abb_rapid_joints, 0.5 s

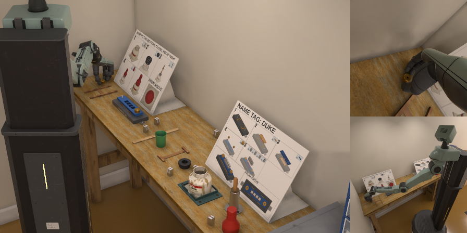R joints 3 46 46 -18 -59 32, 855 -76 19, 0 0 -100, 87 -50 0, 38, tips 19 27 149, 31 85 150, 8 85 150, -14 48 80. Torso joints 595. Base. Camera -1758 -461 1366, 86 0 -52, 0 -100 0
MoveAbsJ [2.8,45.7,46.4,-18.4,-59.4,31.7], vmax, fine, tool0;
g_MoveTo 38.4;
Set_thumb [19.1,27.3,148.6];
Set_index [30.7,84.8,150.1];
Set_middle [8.1,84.7,149.6];
Set_ring [-13.6,48.4,79.6];
Set_torso [595.2];
Set_base [0.0,0.0,0.0];

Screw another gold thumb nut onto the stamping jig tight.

MoveAbsJ [2.8,45.7,46.2,-18.4,-59.2,31.8], vmax, fine, tool0;
g_MoveTo 25.5;
Set_thumb [19.0,34.2,148.7];
Set_index [30.7,76.9,150.1];
Set_middle [8.1,77.2,149.6];
Set_ring [-13.6,48.4,79.7];
